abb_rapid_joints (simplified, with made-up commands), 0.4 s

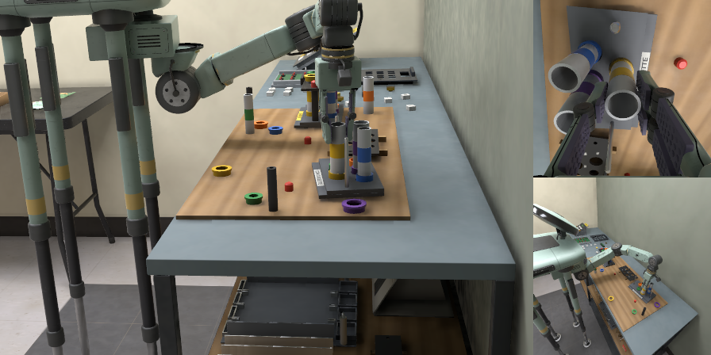R joints 7 113 82 82 68 102 -4, 570 -415 126, -1 4 -100, -100 -4 1, 31. Torso joints 573. Base. Camera 385 -1836 502, 2 95 -31, 100 -4 -5
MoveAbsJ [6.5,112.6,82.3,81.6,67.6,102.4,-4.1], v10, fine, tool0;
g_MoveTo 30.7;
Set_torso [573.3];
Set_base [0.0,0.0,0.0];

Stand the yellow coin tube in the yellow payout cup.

MoveAbsJ [4.5,111.9,81.6,84.2,68.0,100.6,-4.5], v30, fine, tool0;
g_MoveTo 0.2;
Set_base [-0.1,0.0,0.0];
